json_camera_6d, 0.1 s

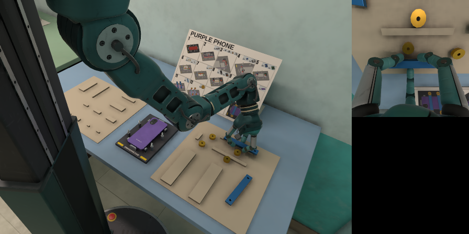R 245 103 930, -5 73 68, -43 -64 64, 36, tips 0 -25 153, 23 13 152, -23 13 152. Base. Camera 719, 6 -73 -68
{"arm": {"position": [0.245, 0.103, 0.930], "rotation": [-0.902, 0.259, -0.347, -0.429, -0.636, 0.642], "gripper": 0.036, "thumb": [0.000, -0.025, 0.153], "index": [0.023, 0.013, 0.152], "middle": [-0.023, 0.013, 0.152]}, "base": [0.000, 0.000, 0.000]}

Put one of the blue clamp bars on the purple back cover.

{"arm": {"position": [0.245, 0.103, 0.930], "rotation": [-0.902, 0.259, -0.347, -0.429, -0.636, 0.642], "gripper": 0.029, "thumb": [0.000, -0.023, 0.153], "index": [0.021, 0.012, 0.152], "middle": [-0.020, 0.012, 0.152]}, "base": [0.000, 0.000, 0.000]}
